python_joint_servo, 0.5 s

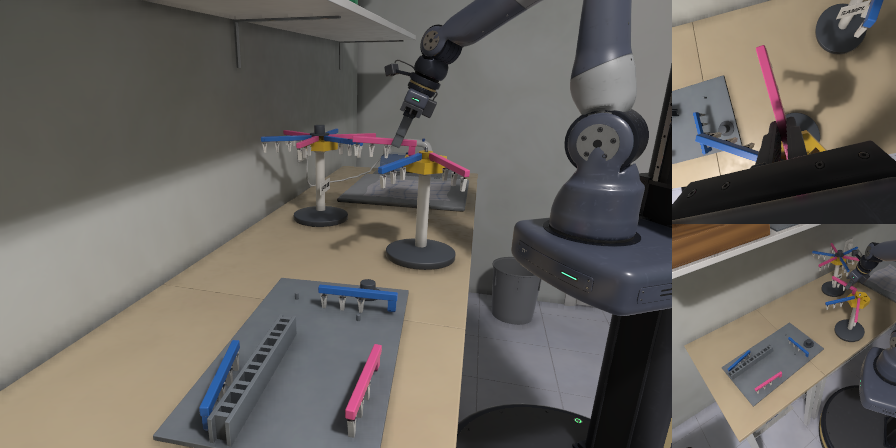R joints 57 15 105 14 41 -38, 316 -334 1027, 32 -21 -92, -48 -88 3, 11. Torso joints 508. Base. Camera 745 665 1178, -26 -91 -31, -96 27 0
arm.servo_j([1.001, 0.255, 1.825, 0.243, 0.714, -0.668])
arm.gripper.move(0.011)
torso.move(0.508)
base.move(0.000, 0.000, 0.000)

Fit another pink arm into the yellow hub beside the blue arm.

arm.servo_j([1.001, 0.280, 1.844, 0.257, 0.672, -0.685])
arm.gripper.move(0.000)
